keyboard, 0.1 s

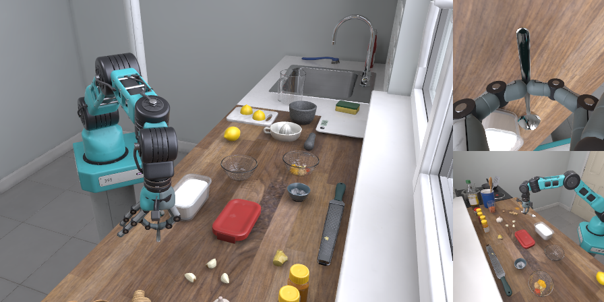R -167 591 714, -9 100 2, -98 -9 -16, 0, tips 0 -9 107, 19 83 111, 0 5 109, -19 81 112. Camera 674, 0 47 88, 100 1 0

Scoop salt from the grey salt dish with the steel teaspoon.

> d17 r5 w7 k2 l1
